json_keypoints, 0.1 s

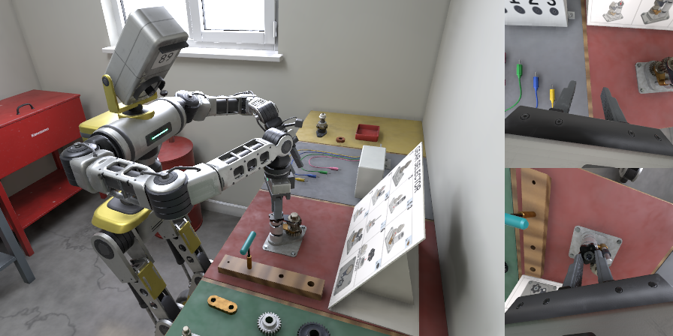R 485 -17 112, 0 0 -100, -54 84 0, 23. L 458 243 105, 53 -12 -84, -22 -98 0, 46. Camera 744 -725 680, -36 79 -50, 91 40 -3
{"right": {"points": [485.5, -16.5, 231.5, 496.6, -34.9, 111.5, 473.7, 1.2, 111.5]}, "left": {"points": [394.4, 257.2, 205.8, 450.8, 210.4, 105.2, 465.0, 275.1, 104.9]}}

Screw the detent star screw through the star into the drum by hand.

{"right": {"points": [485.4, -16.4, 230.5, 500.0, -32.2, 110.5, 470.3, -1.4, 110.5]}, "left": {"points": [394.7, 257.2, 205.7, 451.0, 210.3, 105.1, 465.3, 275.0, 104.8]}}
